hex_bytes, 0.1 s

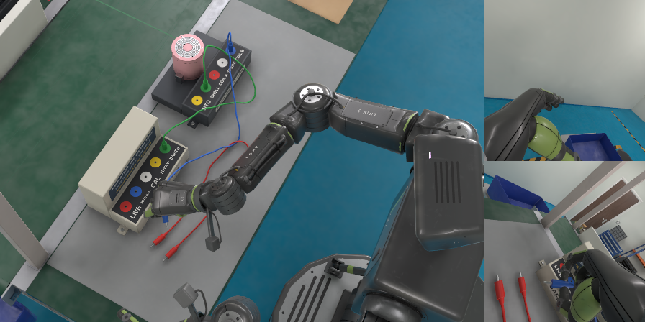R -133 1450 548, -23 95 20, -97 -23 -1, 0, tips 17 36 106, 24 56 107, 6 45 63, -10 43 56, -22 42 51. L -179 1082 177, -80 52 31, 41 8 91, 96, tips 15 12 123, 21 -106 124, 4 -106 125, -13 -107 122, -28 -104 102. Base. Camera 1546, 3 90 43, 100 -3 0

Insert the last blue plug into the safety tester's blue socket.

7C98388007BC757778FFF800800800800800800800800800800800800800800800800800800800800800000800800800800800800800800800800800800800800800800800800
